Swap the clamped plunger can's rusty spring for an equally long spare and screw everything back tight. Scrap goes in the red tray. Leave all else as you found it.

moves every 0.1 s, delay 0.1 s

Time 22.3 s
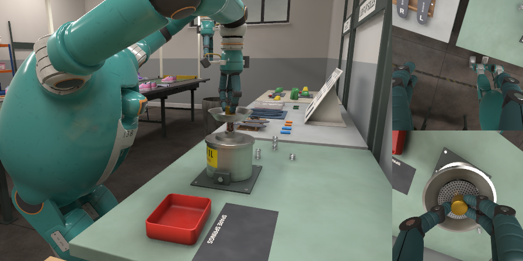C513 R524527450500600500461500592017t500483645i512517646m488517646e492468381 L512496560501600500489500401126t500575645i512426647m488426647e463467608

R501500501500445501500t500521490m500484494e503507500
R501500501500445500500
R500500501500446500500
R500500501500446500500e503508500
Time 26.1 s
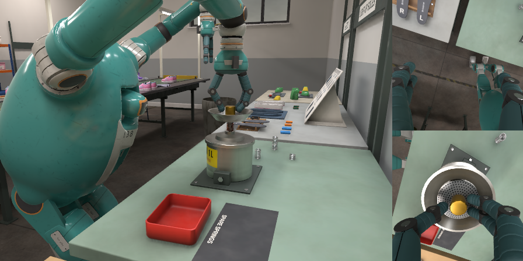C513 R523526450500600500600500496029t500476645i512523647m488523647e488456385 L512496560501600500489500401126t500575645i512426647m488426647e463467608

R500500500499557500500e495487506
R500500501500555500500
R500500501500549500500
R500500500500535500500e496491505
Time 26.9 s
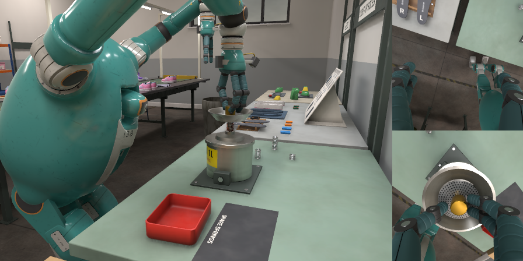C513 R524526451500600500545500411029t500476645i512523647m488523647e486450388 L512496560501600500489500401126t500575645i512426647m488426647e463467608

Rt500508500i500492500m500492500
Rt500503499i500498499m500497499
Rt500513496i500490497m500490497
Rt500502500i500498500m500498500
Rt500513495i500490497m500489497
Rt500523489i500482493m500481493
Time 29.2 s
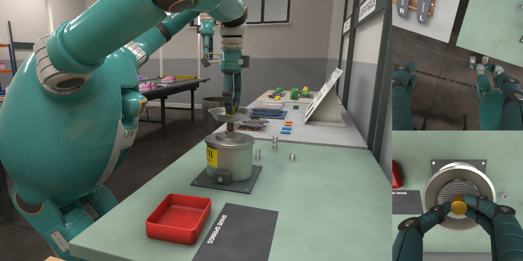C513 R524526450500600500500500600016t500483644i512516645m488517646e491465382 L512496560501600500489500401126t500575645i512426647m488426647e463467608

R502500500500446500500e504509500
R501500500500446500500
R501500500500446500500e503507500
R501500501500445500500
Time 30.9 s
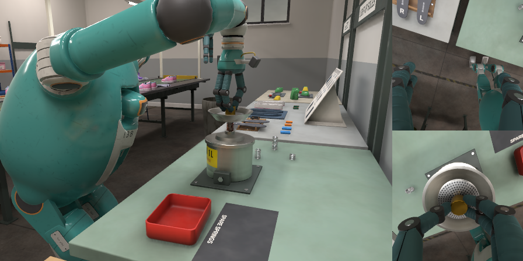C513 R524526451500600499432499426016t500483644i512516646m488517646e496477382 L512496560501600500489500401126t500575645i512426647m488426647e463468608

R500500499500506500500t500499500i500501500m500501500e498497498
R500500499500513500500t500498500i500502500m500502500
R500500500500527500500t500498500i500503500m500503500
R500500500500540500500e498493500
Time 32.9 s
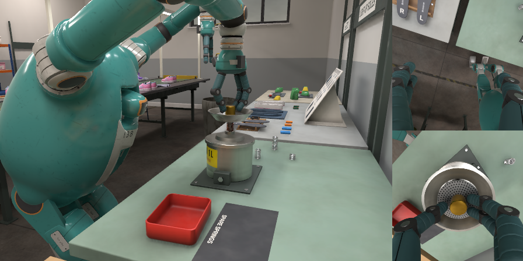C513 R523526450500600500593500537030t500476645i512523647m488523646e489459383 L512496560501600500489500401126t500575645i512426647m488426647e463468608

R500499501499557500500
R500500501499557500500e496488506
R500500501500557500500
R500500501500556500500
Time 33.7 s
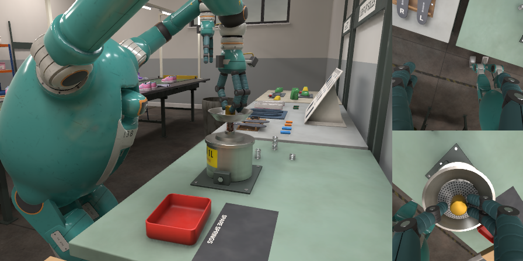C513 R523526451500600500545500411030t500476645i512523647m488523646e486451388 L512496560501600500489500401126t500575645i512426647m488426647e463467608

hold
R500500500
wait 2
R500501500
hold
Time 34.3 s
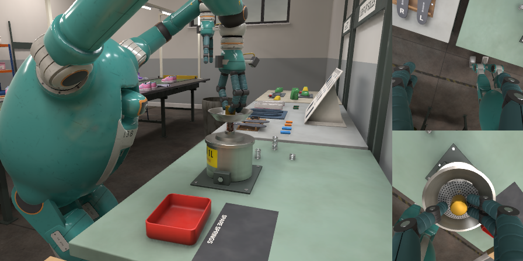C513 R524526451500600500545500411030t500476645i512523647m488523646e486451388 L512496560501600500489500401126t500575645i512426647m488426647e463467608

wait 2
Rt500508500i500494500m500493500
Rt500511500m500490500
Rt500505500
Rt500501500i500499500m500499500
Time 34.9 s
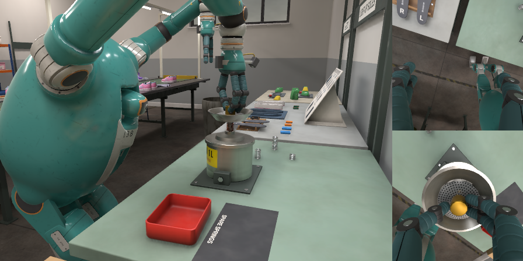C513 R524526451500600499545500411021t500481646i512519647m488518647e486451388 L512496560501600500489500401126t500575645i512426647m488426647e463467608

Rt500512495i500490496m500492496
Rt500524488i500482492m500483492
Rt500532482i500476489m500476489
Rt500530483
R500500500500492500500t500524488i500481493m500481493
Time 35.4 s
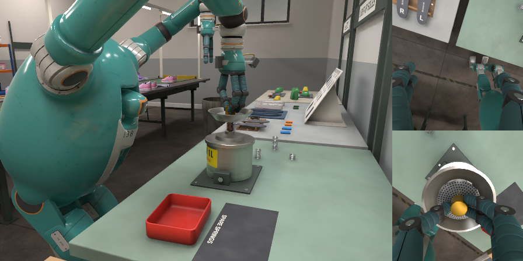C513 R523527451500600499545500411017t500483645i512517646m488517646e486451388 L512496560501600500489500401126t500575645i512426647m488426647e463467608

R500500500500476500500t500521491i500484494m500483494
R499500500501461500500
R499500499501451500500e503509494
R500500499500447500500t500521490
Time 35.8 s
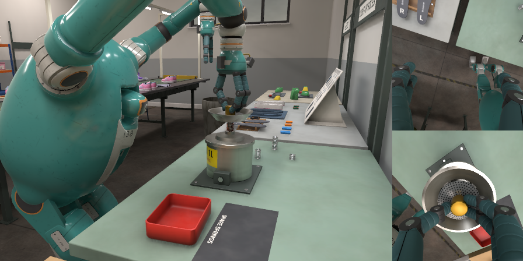C513 R523527451500600500578500437017t500483645i512517646m488517646e487454386 L512496560501600500489500401126t500575645i512426647m488426647e463467608

R500500499500446500500
R500500499500445501500e504511495
R500500499500445501500
R501500499500446500500
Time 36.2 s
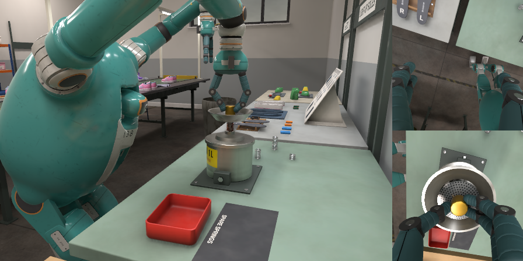C513 R523527450500600499599500514017t500483645i512517646m488517646e489459384 L512496560501600500489500401126t500575645i512426647m488426647e463468608

R501500499501446500500e503510495
R501500500501445501500t500523489i500483493m500482493
R501500500500445501500t500522490i500483494m500483493
R501500500500446500500t500521490i500484494e503507499
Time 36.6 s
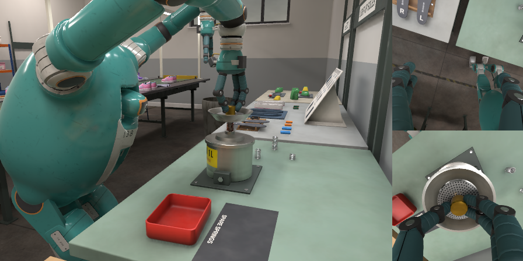C513 R523526450500600500558500581017t500483645i512517646m488517646e491464382 L512496560501600500489500401126t500575645i512426647m488426647e462467608

R501500500500445500500t500524488i500482493m500481492
R501500500500445500500t500521490i500484494m500484494
R501500500500446500500e503508499
R501500501500446500500
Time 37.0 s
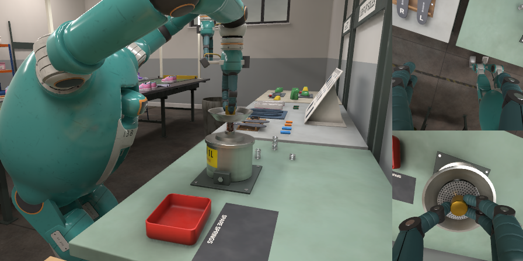C513 R524526450500600500480500598017t500483645i512517646m488517646e492467381 L512496560501600500489500401126t500575645i512426647m488426647e462467608

R501500501500445500500t500523489i500483493m500482493
R501500501500445501500t500521490i500484494m500484493e504509500
R500500501500445501500t500523489i500483494m500482493
R500500501500445500500t500522490i500484494m500483493
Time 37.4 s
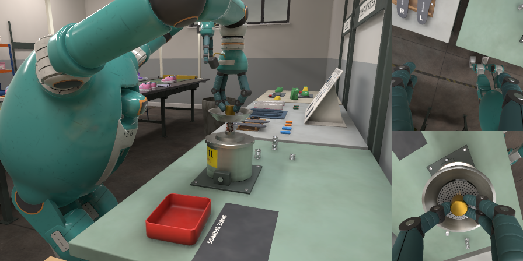C513 R524526450500600500415500552017t500483645i512517646m488517646e494471381 L512496560501600500489500401126t500575645i512426647m488426647e462467608

R500500501500446500500t500521490e503508500
R500500501500446500500
R500500501500446500500t500523489i500483493m500482493e502506500
R500500501500449500500t500526487i500481492m500480492
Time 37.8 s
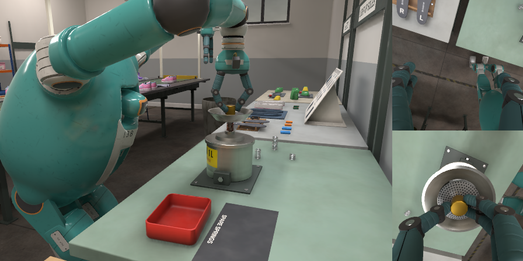C513 R524526450500600500407500464017t500483645i512517646m488517646e495475381 L512496560501600500489500401126t500575645i512426647m488426647e463467608

R499500500500456500500t500521490i500484494m500483493
R499500500500469500500
R500500500500486500500
hold
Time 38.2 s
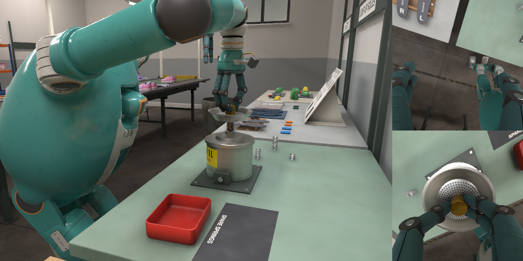C513 R524526451500600500432500426017t500483645i512517646m488517646e496477381 L512496560501600500489500401126t500575645i512426647m488426647e462467608

R500500500500500500500
hold
Rt500511496i500492497m500491497
Rt500499500i500499500m500499500
R500500500500503500500t500498500i500501500m500501500
R500500500500508500500t500498500i500503500m500503500
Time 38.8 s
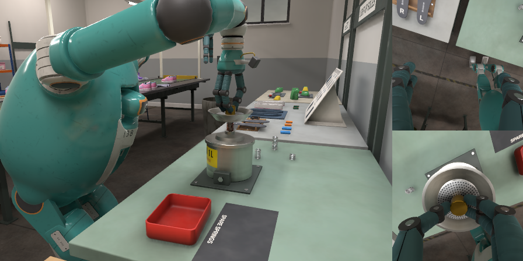C513 R524526451500600499431500428021t500480645i512518647m488518646e496477381 L512496560501600500489500401126t500575645i512426647m488426647e462467608

R500500500500519500500t500497500i500504500m500504500e498493500
R500500500500534500500
R500500499500546500500
R500500499500553500500t500498500i500502500e497492499
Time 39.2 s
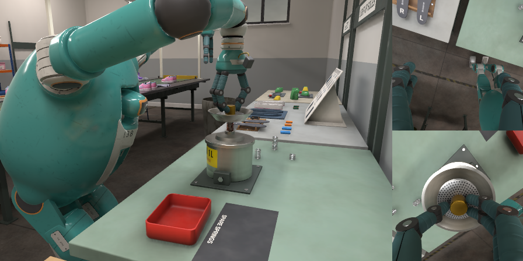C513 R524526450500600500406500466027t500478645i512522647m488522646e495475381 L512496560501600500489500401126t500575645i512426647m488426647e463467608

R500500499500557500500m500501500
R500499499500558500500
R500500499500558500500e497491500
R500500499499558500500
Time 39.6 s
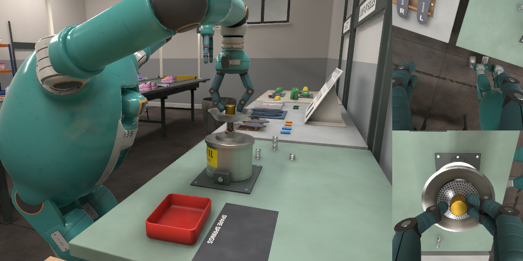C513 R524526450499600500413500549029t500476645i512523647m488523647e493471381 L512496560501600500489500401126t500575645i512426647m488426647e462467608

R499500500499558499500e496488502
R499501500500557500500
R499499500500557500500
R499499500500558500500e496489502
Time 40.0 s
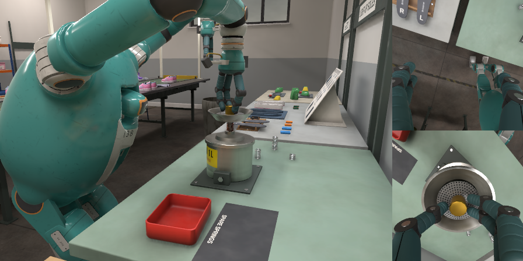C513 R524526450500600500481500598029t500476645i512523647m488523647e492467381 L512496560501600500489500401126t500575645i512426647m488426647e462467608

R499500500500558500500
R499500500500558500500
R499500500499558500500e496488504
R499500501499558500500
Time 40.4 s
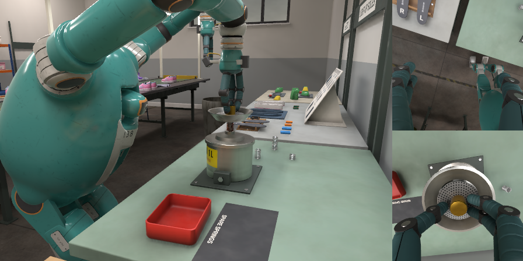C513 R523526450500600500563500578029t500476645i512523647m488523647e490462383 L512496560501600500489500401126t500575645i512426647m488426647e463468608

R499500501500557500500
R500500501500558499500e495488503
R500500500499558500500
R500499501500558500500
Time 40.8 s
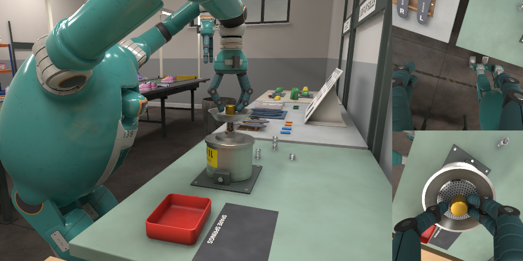C513 R523526450500600499600500502029t500476645i512523647m488523647e488457384 L512496560501600500489500401126t500575645i512426647m488426647e463467608

R500500501500557500500e495488505
R500500501500557500500
R500500501500555500500
R501500501499549500500e496488508
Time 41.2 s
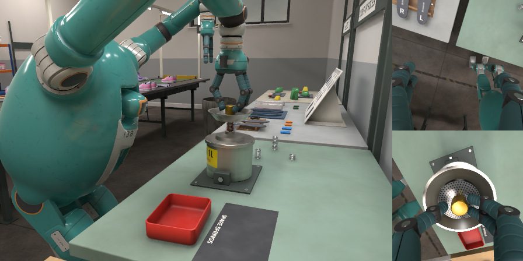C513 R523526451500600500561500421029t500476645i512523647m488523647e487453386 L512496560501600500489500401126t500575645i512426647m488426647e463467608

R501500501499535500500
R500500500500517500500
R500500500
hold
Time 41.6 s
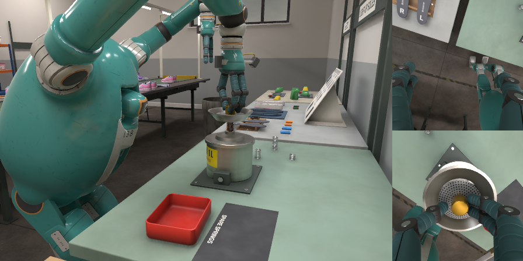C513 R523526451499600500541500409029t500476645i512523647m488523647e486450388 L512496560501600500489500401126t500575645i512426647m488426647e463467608

hold
Rt500508500i500491500m500492500
Rt500503499i500497499m500498499
Rt500513496i500490497m500490497
Rt500521490i500483493m500483493
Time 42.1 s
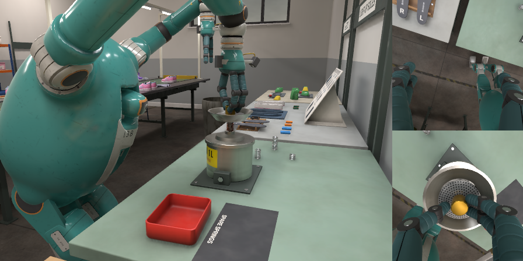C513 R523526451499600500541500409020t500482644i512519646m488519646e486450388 L512496560501600500489500401126t500575645i512426647m488426647e463467608

Rt500528485i500477490m500477490
Rt500526486m500478491
R500499500500491499500t500527486i500477490m500477491
R500499500500475500500m500478491
R500499500500461500500t500521490i500481493m500482494
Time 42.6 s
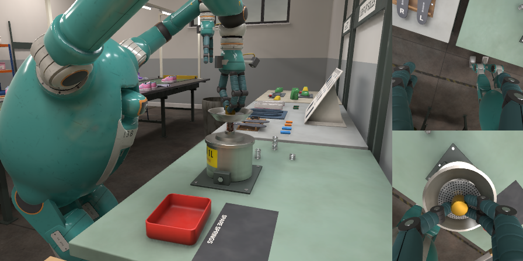C513 R523526451500600500550500414017t500484644i512518646m488517646e486452387 L512496560501600500489500401126t500575645i512426647m488426647e463467608

R500499499501451500500t500518492i500484494m500485494e503509494
R500499499501447500500t500521490i500482493m500482493
R500500500500446500500t500524488i500479492m500480492
R500500500500445500500t500527486i500477491m500478491e504510496
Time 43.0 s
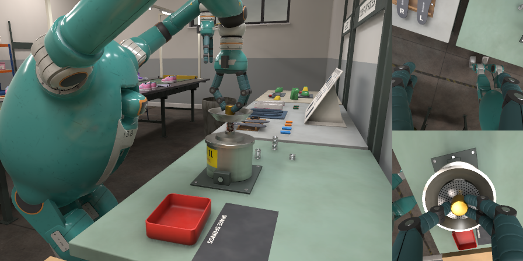C513 R523526450500600500595500469017t500483644i512518646m488517646e488457385 L512496560501600500489500401126t500575645i512426647m488426647e462467608

R500499500501445500500t500524488i500480492m500480492
R501499500501445501500t500527486i500478491m500478491
R501500500500445501500e504510497
R501500500500445500500m500479491
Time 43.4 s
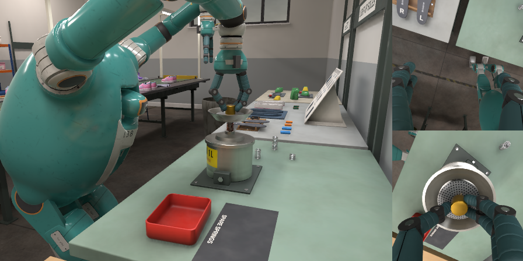C513 R523526450500600500587500549017t500483644i512517646m488517646e490461383 L512496560501600500489500401126t500575645i512426647m488426647e463467608

R501499500500445500500
R501500501500445500500e503508498
R501500501500445500500
R501499501500445501500t500525488i500480492m500481493
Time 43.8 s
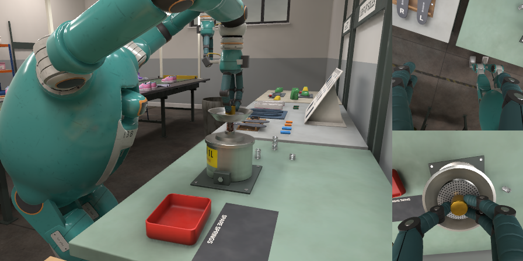C513 R524526450500600500513500599017t500483644i512517646m488517646e491465382 L512496560501600500489500401126t500575645i512426647m488426647e463468608

R501499501500445501500t500527485i500478490m500479491e504508500
R500499501500444500500
R500499501500444500500
R500499501500445501500e503508500
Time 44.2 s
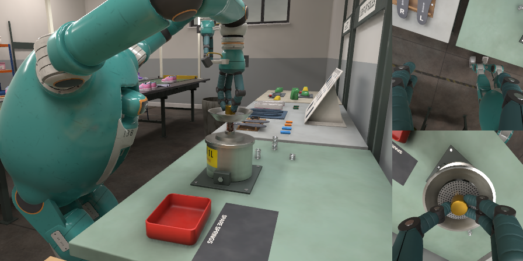C513 R524526450500600500444500583017t500483644i512517646m488517646e493470381 L512496560501600500489500401126t500575645i512426647m488426647e462467608

R500498501500445501500
R500498502500445500500t500525488i500480492m500480492
R499498501500445500500t500520491i500484494m500484494e502505500
R499497501501445500500t500523489i500481492m500482493
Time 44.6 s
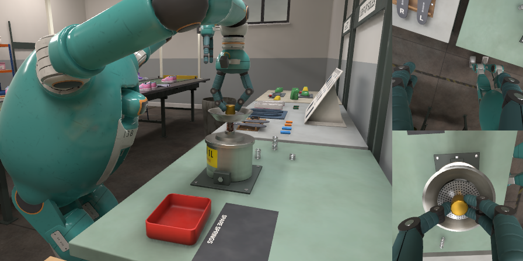C513 R524526450500600500401500515017t500483644i512517646m488517646e494473381 L512496560501600500489500401126t500575645i512426647m488426647e462467608

R499497501500445500500t500526487i500479491m500480492
R499497501500449500500t500527485i500478490m500479490e502506500
R499497501500456500500
R499497500500469500500
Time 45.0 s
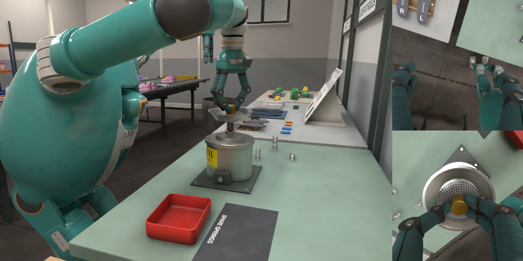C513 R524526451500600500419500441017t500483644i512517646m488517646e495476381 L512496560501600500489500401126t500575645i512426647m488426647e462467608

R500498500500486500500t500527486
Rt500524488i500479491m500480492
Rt500519492i500484494m500485494
Rt500518492
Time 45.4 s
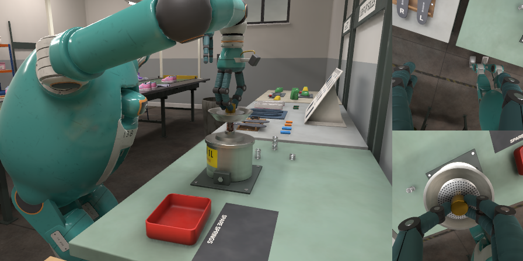C513 R524525451500600500433500426017t500483644i512518646m488517646e495477382 L512496560501600500489500401126t500575645i512426647m488426647e463467608

R499498500 L500500497
R499495500 L501501492
R500489499 L502503482
R501484498 L503505471e516492491
